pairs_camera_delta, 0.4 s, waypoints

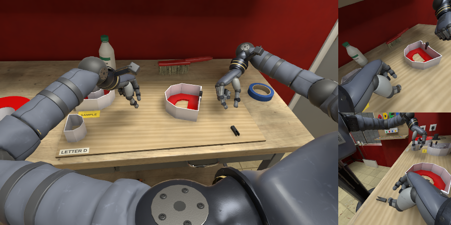R 228 -29 797, 14 99 -1, -96 14 -24, 13, tips 15 27 124, 15 67 125, 6 43 74, -10 41 66, -21 39 60. L -111 -40 745, 29 71 64, -13 69 -71, 11, tips 15 -28 125, 16 -65 126, 7 -44 74, -10 -40 66, -21 -39 60. Base. Camera 587, 6 -74 -67

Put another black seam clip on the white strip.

R: position x=+5 y=+21 z=+8 rotation rx=-0.3 ry=-0.5 rz=-0.6 grip=-1 thumb thumb_x=+0 thumb_y=+0 thumb_z=+0 index index_x=+0 index_y=+0 index_z=+0 middle middle_x=+0 middle_y=+1 middle_z=+0 ring ring_x=+0 ring_y=+0 ring_z=-1 little little_x=+0 little_y=+0 little_z=+0 | L: position x=-80 y=+19 z=-22 rotation rx=+0.4 ry=+16.5 rz=+25.9 grip=-1 thumb thumb_x=+0 thumb_y=+0 thumb_z=+0 index index_x=-1 index_y=+1 index_z=+0 middle middle_x=+0 middle_y=+0 middle_z=+0 ring ring_x=+0 ring_y=+0 ring_z=+0 little little_x=+0 little_y=+0 little_z=+0 | base forward=+0 left=+0 turn_left=+0.0
